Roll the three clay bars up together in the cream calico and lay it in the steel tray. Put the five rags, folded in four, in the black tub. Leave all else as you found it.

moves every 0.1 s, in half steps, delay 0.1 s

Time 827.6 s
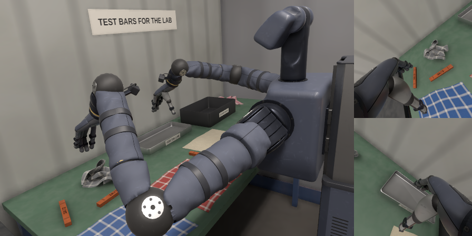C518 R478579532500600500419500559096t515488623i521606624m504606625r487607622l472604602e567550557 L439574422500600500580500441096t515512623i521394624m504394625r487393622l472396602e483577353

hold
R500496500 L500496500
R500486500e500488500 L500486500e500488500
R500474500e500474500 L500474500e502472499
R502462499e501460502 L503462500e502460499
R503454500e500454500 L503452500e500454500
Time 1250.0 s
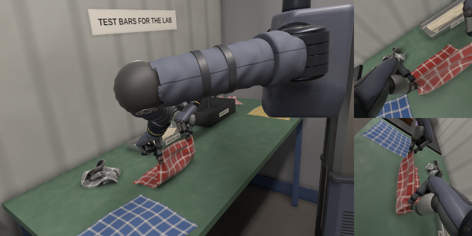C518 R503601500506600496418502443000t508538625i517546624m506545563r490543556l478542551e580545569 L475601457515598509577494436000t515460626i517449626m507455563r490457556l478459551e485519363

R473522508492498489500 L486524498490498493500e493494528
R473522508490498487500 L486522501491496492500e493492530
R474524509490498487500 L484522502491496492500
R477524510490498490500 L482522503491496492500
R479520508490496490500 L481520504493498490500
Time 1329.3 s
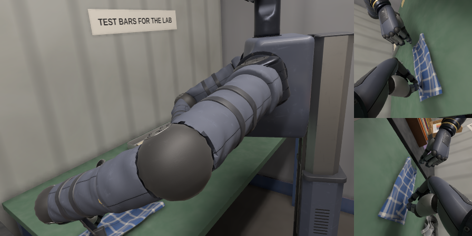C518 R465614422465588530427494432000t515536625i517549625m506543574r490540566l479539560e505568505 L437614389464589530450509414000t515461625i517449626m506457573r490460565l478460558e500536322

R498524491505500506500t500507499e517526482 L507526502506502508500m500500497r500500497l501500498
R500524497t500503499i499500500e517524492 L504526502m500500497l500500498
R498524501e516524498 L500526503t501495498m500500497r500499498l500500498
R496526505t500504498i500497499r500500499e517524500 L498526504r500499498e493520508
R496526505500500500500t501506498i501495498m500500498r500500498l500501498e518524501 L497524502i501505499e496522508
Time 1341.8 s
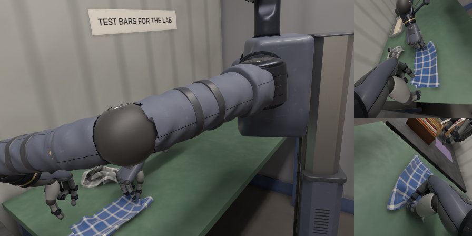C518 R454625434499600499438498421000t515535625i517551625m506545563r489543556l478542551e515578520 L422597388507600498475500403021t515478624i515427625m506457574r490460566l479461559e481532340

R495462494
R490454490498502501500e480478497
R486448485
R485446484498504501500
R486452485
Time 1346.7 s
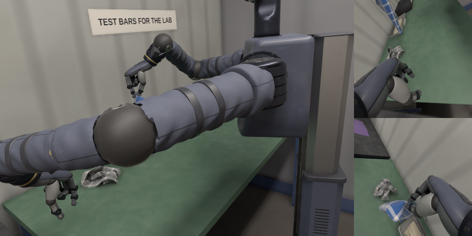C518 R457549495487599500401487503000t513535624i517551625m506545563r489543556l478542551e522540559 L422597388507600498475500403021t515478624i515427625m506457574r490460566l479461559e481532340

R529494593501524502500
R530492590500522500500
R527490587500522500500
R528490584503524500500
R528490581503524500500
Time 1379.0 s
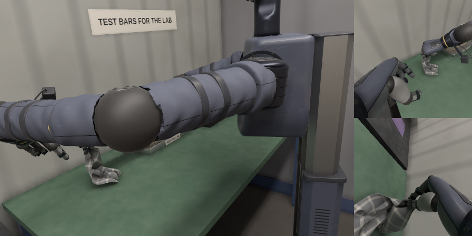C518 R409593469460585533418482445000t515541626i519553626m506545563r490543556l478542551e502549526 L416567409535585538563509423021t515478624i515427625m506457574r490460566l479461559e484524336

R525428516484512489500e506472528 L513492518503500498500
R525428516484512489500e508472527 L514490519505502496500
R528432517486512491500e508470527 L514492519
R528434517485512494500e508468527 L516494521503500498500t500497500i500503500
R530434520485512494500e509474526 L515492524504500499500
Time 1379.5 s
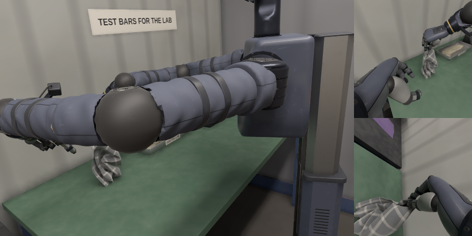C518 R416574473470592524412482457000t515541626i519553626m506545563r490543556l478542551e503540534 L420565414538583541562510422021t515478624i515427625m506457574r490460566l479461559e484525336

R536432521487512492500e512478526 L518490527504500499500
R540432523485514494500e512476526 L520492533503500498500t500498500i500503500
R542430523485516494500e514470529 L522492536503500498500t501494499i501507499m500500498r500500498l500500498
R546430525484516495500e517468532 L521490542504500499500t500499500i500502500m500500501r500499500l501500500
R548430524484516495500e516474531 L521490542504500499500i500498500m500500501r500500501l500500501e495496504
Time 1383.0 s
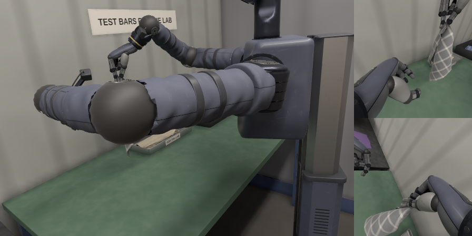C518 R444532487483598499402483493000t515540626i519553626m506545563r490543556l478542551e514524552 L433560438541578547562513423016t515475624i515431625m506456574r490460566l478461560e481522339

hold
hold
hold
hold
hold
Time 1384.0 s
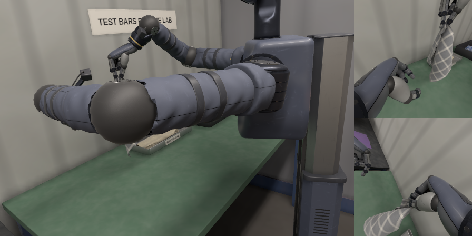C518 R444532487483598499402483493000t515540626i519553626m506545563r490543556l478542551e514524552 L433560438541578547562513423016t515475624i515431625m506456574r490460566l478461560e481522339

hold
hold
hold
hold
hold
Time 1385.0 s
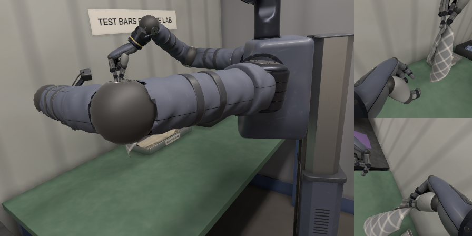C518 R444532487483598499402483493000t515540626i519553626m506545563r490543556l478542551e514524552 L433560438541578547562513423016t515475624i515431625m506456574r490460566l478461560e481522339

hold
hold
hold
hold
hold
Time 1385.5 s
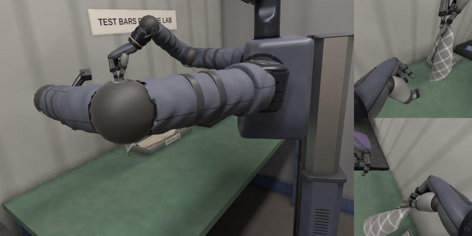C518 R444532487483598499402483493000t515540626i519553626m506545563r490543556l478542551e514524552 L433560438541578547562513423016t515475624i515431625m506456574r490460566l478461560e481522339

hold
hold
hold
hold
hold
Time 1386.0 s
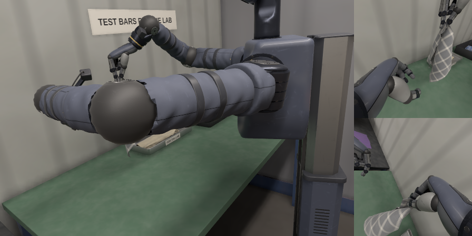C518 R444532487483598499402483493000t515540626i519553626m506545563r490543556l478542551e514524552 L433560438541578547562513423016t515475624i515431625m506456574r490460566l478461560e481522339

hold
hold
hold
hold
hold
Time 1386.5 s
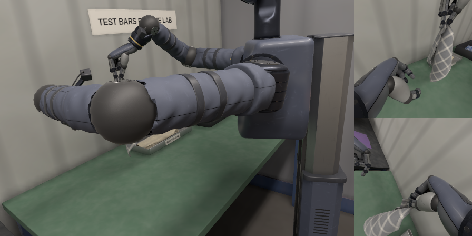C518 R444532487483598499402483493000t515540626i519553626m506545563r490543556l478542551e514524552 L433560438541578547562513423016t515475624i515431625m506456574r490460566l478461560e481522339

hold
hold
hold
hold
hold
hold
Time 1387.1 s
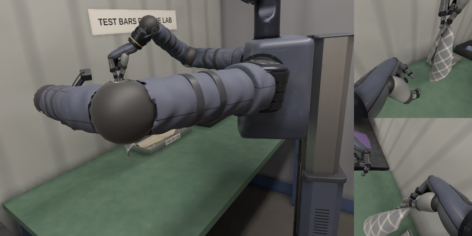C518 R444532487483598499402483493000t515540626i519553626m506545563r490543556l478542551e514524552 L433560438541578547562513423016t515475624i515431625m506456574r490460566l478461560e481522339

hold
hold
hold
hold
L498502517500492497500t500498500i500502500
L495504534500484493500t500497500i501503500m500500499r500500499l501500499
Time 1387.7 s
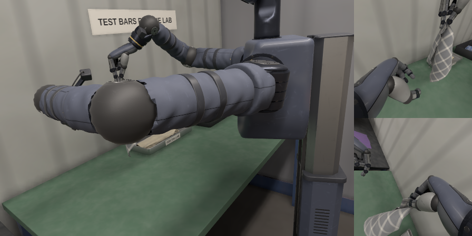C518 R444532487483598499402483493000t515540626i519553626m506545563r490543556l478542551e514524552 L433560438541578547562513423016t515475624i515431625m506456574r490460566l478461560e481522339

L492506546500480490500t500498500i500502500m499500500l501500500
L490508553499476488500t500498500i500503500m500500499l500500499
L490510557498474487500t500501500i500499500m500500501l500500501
L492508559499474488500t500497499i500504499m501500500l500500499e480464540
L495510556499474488500t500501500i500499500m500500501r500500501l501500500e481462542
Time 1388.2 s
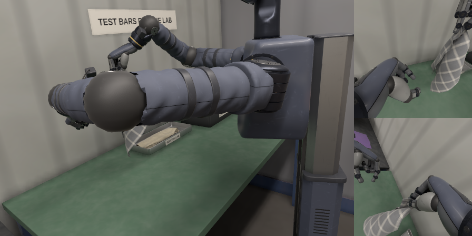C518 R444532487483598499402483493000t515540626i519553626m506545563r490543556l478542551e514524552 L431561451539575554577506436012t515472624i515434625m506457574r490460566l479461559e477519345

L497510552500476490500e484462542
L498514547500480490500l500500501e485464544
L498516541500484490500e486464545
L500520540501484492500e487464550
L500522540501484492500e490464553
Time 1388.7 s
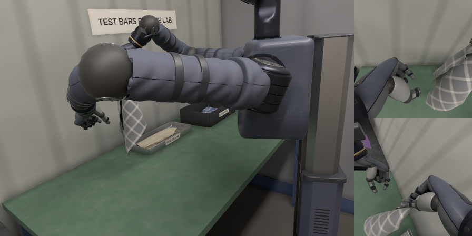C518 R444532487483598499402483493000t515540626i519553626m506545563r490543556l478542551e514524552 L429565465536571561588497452013t515473624i515433625m506457575r490460566l479461560e473509357

L502524539498484491500e490464557
L502526539500484493500
L505526536501486492500
L505528534500486493500
L504526532501488494500
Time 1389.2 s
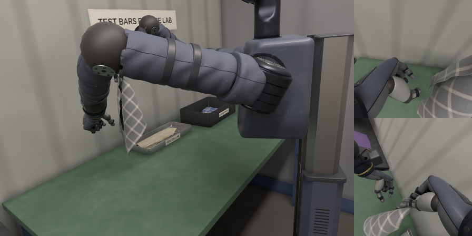C518 R444532487483598499402483493000t515540626i519553626m506545563r490543556l478542551e514524552 L430572476532568566593490465013t515473624i515433625m506457575r490460566l479461560e470501372

L506526531501492494500
L506526528500494497500
L508524527500496500500
L509522526500498500500
L512524526
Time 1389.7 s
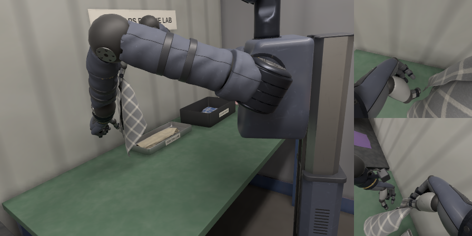C518 R444532487483598499402483493000t515540626i519553626m506545563r490543556l478542551e514524552 L431579484530566569595486472013t515473624i515433625m506457575r490460566l479461560e470497387

L514524525
L514524525
L512522523
L510520520e498510524
L508514514e498510514
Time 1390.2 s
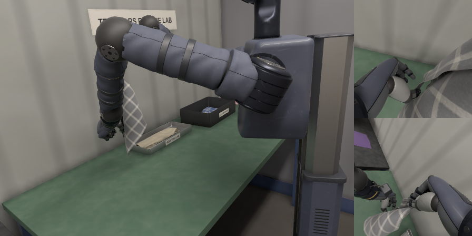C518 R444532487483598499402483493000t515540626i519553626m506545563r490543556l478542551e514524552 L435585491530566569595486472013t515473624i515433625m506457575r490460566l479461560e470497398

L506510508i500501500e500506510
L502504503e499504506
hold
hold
Lt500497500i500504500
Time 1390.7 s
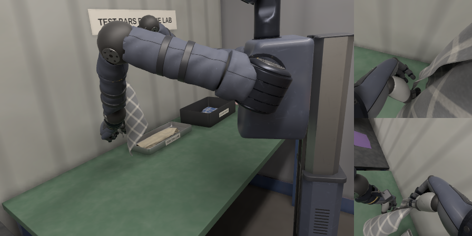C518 R444532487483598499402483493000t515540626i519553626m506545563r490543556l478542551e514524552 L436587493530566569595486472013t515473624i516434625m506457575r490460566l479461560e470499400

Lt500496500i500505500
Li500505500
Lt500497500i500505500
Lt499497500i500505500
Lt500497500i501505500
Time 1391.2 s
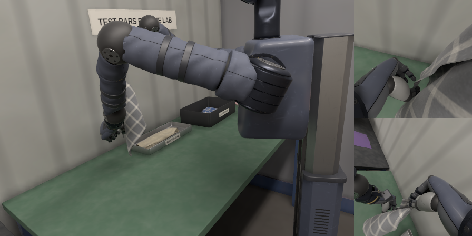C518 R444532487483598499402483493000t515540626i519553626m506545563r490543556l478542551e514524552 L436587493530566569595486472006t515469624i516439626m506457575r490460566l479461560e470499400

Lt500497500i501506500
Lt500497500i501506500
Lt500497500i500505499
Lt500496500i500504499
Lt500496500i501505498
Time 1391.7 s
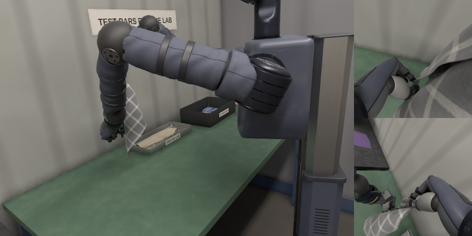C518 R444532487483598499402483493000t515540626i519553626m506545563r490543556l478542551e514524552 L436587493530566569595486472000t515464624i517448626m506457575r490460566l479461560e470499400

Lt500496500i501504499
Lt500495500
Lt500494500
Lt500493500
Lt500492499
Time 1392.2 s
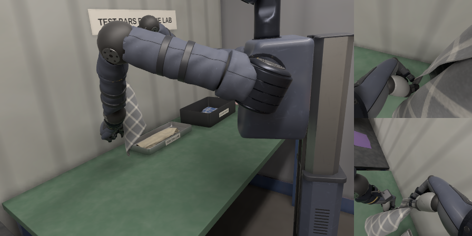C518 R444532487483598499402483493000t515540626i519553626m506545563r490543556l478542551e514524552 L436587493530566569595486472000t515462625i517448626m506457575r490460566l479461560e470499400

Lt500494498r500500499l500500499
Lt501490496i501510497m500500498r500500498l500500498
Lt501486494i502514495m500500497r500500497l501500497
Li502514495m500500497r500500497
Lm500500497r500500497l501499497
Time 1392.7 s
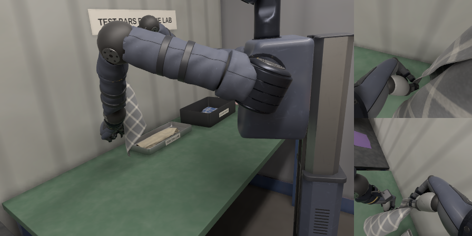C518 R444532487483598499402483493000t515540626i519553626m506545563r490543556l478542551e514524552 L436587493530566569595486472000t515460625i517449626m506457573r490460564l479461558e470499400

Lt501484495m500500497r500500497
Lm500500497r500500497l500500498
Lm500500497r500500497l500500498
Lm500500497l500500498
Lm500500497r500499497l500499498
L503500500m500500497l500499498
hold
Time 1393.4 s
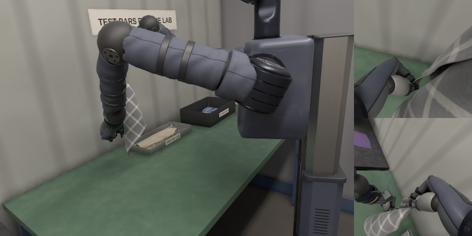C518 R444532487483598499402483493000t515540626i519553626m506545563r490543556l478542551e514524552 L436587493530566569595486472000t515460625i517450625m506456565r490459558l479460553e470499400

Lm500499498r500499499l500499499
Ll500499499
Lm500499499r499499499
Lr499499499
Lr500498499
L499498498
R505498506497504500500 L494490492497504502500r500499500
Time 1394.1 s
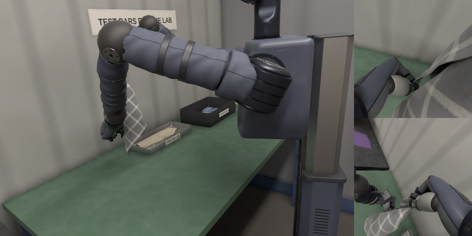C518 R444532487483598499402483493000t515540626i519553626m506545563r490543556l478542551e514524552 L436587493530566569595486472000t515460625i517450625m506455563r490458556l478458551e470499400

R508496514497506500500 L488482484495508506500
R511494522497508500500 L482474476493512508500t501485495
R512492523496510501500 L480472473492516509500i502512496
R514492525494512499500 L478470471491516512500
R515494526494512499500 L477468470491516512500
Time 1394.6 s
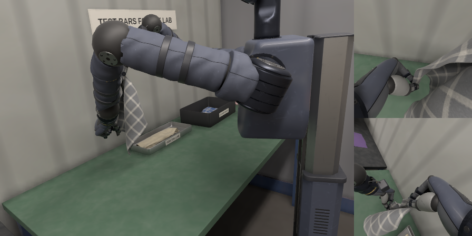C518 R446530491482598497402482500000t515540626i519553626m506545563r490543556l478542551e516524555 L433582488532571563593490465000t515460625i517450625m506455563r490457556l478458551e469500391

R515496526496512501500 L478464471491518512500t501484495
R513498528496514501500 L478464471492518513500
R512502526494514499500 L477462470492516516500
R512506526494516499500 L479464468490516517500
R512514529496516501500 L483460470490516517500e507494472
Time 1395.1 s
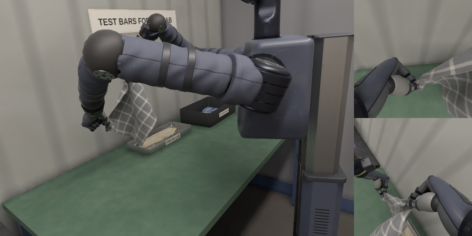C518 R449530498482598494402483513000t515540626i519553626m506545563r490543556l478542551e520525559 L426574479531580552587498451000t514460625i517450625m506455563r490457556l478458551e468504378

R512520529496518501500 L483460470492516519500e508490477
R508526524494518502500 L485458474490516520500e510486477
R503528520494518502500 L489460476490514520500
R500534517493518500500 L489458478490510520500
R498542514494518502500 L493458480490506520500
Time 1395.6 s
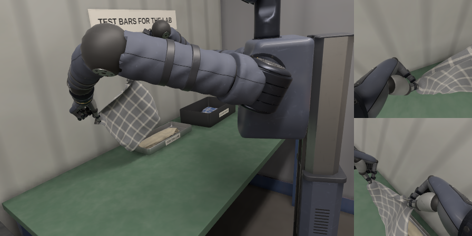C518 R452535505479597492406482529000t515540626i519553626m506545563r490543556l478542551e524529563 L421563471522589540579508439000t514460625i517450625m506455563r490457556l478458551e470501371

R497548512494516502500 L497458482490504520500
R497550512494516502500 L498458484490504520500
R497546510497514502500e509520506 L498466487490502517500e514474495
R496536505497510502500 L498474491492502513500e511484494
R497520502 L498484494e505492496
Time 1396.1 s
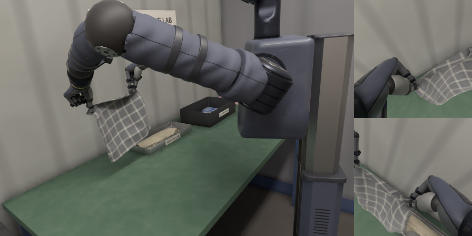C518 R451548508476597490412483544000t515540626i519553626m506545563r490543556l478542551e527536564 L419553467506595531574516435000t514460625i517450625m506455563r490457556l478458551e475492369

L499494498498500501500e502498499
L500500500
hold
hold
hold
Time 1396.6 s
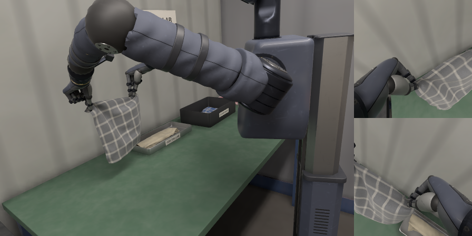C518 R450551508475596490413483546000t515540626i519553626m506545563r490543556l478542551e527537565 L419551466504596529573517434000t514460625i517450625m506455563r490457556l478458551e476491369

hold
hold
hold
hold
hold
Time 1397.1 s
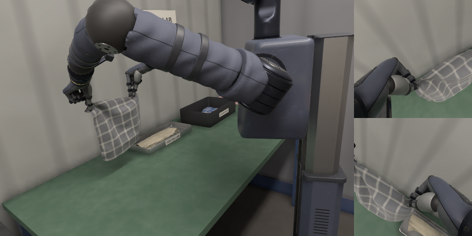C518 R450550508475596490413483546000t515540626i519553626m506545563r490543556l478542551e527537565 L419551466504596529573517434000t514460625i517450625m506455563r490457556l478458551e476492369

hold
hold
hold
hold
hold
